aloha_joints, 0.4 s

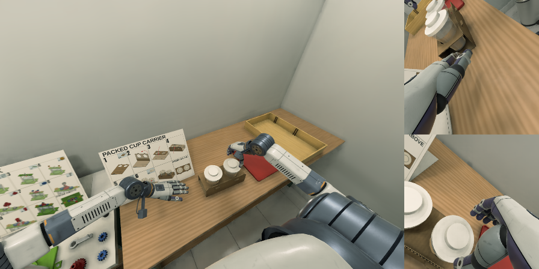R joints -14 50 11 118 43 -67 15, 451 -410 1033, 0 0 -100, 100 0 0, 80, tips 15 -1 124, 21 95 125, 4 95 125, -12 95 122, -27 94 107. L joints 60 25 -94 87 85 -40 -37, 458 -28 925, 0 0 -100, 3 100 0, 30, tips 55 -104 75, 27 -143 97, 4 -153 102, -18 -145 98, -40 -123 85. Torso joints 884. Base. Camera 125 -40 1604, 67 -36 -65, -47 -88 0
[1.042, 0.434, -1.640, 1.521, 1.477, -0.706, -0.644, 0.31, 0.055, -0.104, 0.075, 0.027, -0.143, 0.097, 0.004, -0.153, 0.102, -0.018, -0.145, 0.098, -0.040, -0.123, 0.085, -0.239, 0.875, 0.199, 2.056, 0.756, -1.166, 0.268, 0.84, 0.015, -0.001, 0.124, 0.021, 0.095, 0.125, 0.004, 0.095, 0.125, -0.012, 0.095, 0.122, -0.027, 0.094, 0.107, 0.884, 0.000, 0.000, 0.000]

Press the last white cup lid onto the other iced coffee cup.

[1.041, 0.434, -1.640, 1.519, 1.479, -0.706, -0.646, 0.31, 0.056, -0.103, 0.075, 0.027, -0.143, 0.097, 0.004, -0.153, 0.102, -0.018, -0.145, 0.098, -0.040, -0.123, 0.085, -0.443, 0.927, 0.547, 2.099, 0.979, -1.221, 0.140, 0.84, 0.015, -0.001, 0.124, 0.021, 0.094, 0.125, 0.004, 0.095, 0.125, -0.012, 0.095, 0.122, -0.028, 0.096, 0.107, 0.884, 0.000, 0.000, 0.000]
